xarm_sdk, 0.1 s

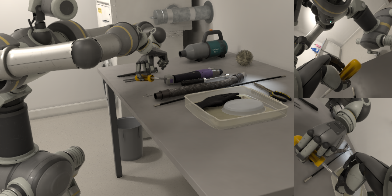R 619 288 153, 24 2 -97, 30 95 9, 13, tips 14 21 90, 14 57 92, 5 37 62, -9 34 55, -18 33 50. L 529 320 111, 17 -18 -97, 32 94 -12, 24, tips 13 -21 104, 20 -57 105, 5 -58 105, -9 -36 47, -18 -35 43. Camera 1237 -982 517, -45 83 -32, 89 46 -6
right.set_servo_cartesian([618.7, 287.5, 153.0, 174.5, 12.6, 161.5])
right.set_gripper_position(141)
right.move_thumb(14.1, 21.1, 90.4)
right.move_index(14.3, 57.5, 91.5)
right.move_middle(4.9, 36.7, 62.5)
right.move_ring(-8.5, 33.7, 55.5)
right.move_little(-17.9, 33.0, 50.0)
left.set_servo_cartesian([528.7, 319.5, 111.3, -173.0, 12.3, 162.6])
left.set_gripper_position(255)
left.move_thumb(12.9, -20.7, 104.0)
left.move_index(20.0, -57.3, 105.0)
left.move_middle(4.7, -57.7, 104.7)
left.move_ring(-8.6, -35.6, 47.1)
left.move_little(-18.4, -35.2, 42.9)

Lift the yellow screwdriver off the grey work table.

right.set_servo_cartesian([622.4, 288.9, 143.9, 174.4, 11.9, 161.4])
right.set_gripper_position(146)
right.move_index(13.5, 58.2, 91.8)
right.move_middle(4.8, 36.7, 62.5)
right.move_ring(-8.5, 33.7, 56.2)
right.move_little(-17.7, 33.1, 50.0)
left.set_servo_cartesian([528.8, 319.6, 111.8, -173.0, 12.3, 162.7])
left.set_gripper_position(97)
left.move_thumb(14.2, -41.5, 97.1)
left.move_index(18.6, -46.0, 101.9)
left.move_middle(4.4, -47.3, 100.9)
left.move_ring(-8.7, -35.8, 46.8)
left.move_little(-18.1, -35.3, 43.0)
